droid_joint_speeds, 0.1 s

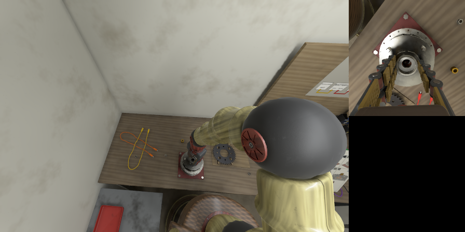R joints -34 1 38 120 0 21 -117, 330 206 145, 0 -1 -100, 48 88 -1, 43. Torso joints 293. Base. Camera 42 219 973, 53 20 -82, 35 -94 0

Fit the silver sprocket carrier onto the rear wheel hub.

[0.01, 0.05, 0.05, -0.02, 0.00, -0.08, -0.01, 0.74, 0.000, 0.000, 0.000, 0.00]
